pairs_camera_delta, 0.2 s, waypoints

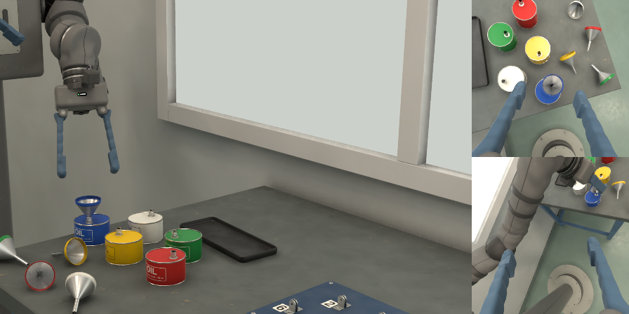R -493 -219 1617, 63 73 27, -28 54 -80, 124. L -285 20 1486, 13 98 -14, -96 8 -27, 84. Camera 549, 1 -97 -26

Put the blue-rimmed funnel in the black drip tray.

R: position x=+0 y=+0 z=+0 rotation rx=+0.1 ry=+0.0 rz=-0.1 | L: position x=-1 y=+12 z=-6 rotation rx=+1.0 ry=+0.6 rz=+1.7 grip=-3
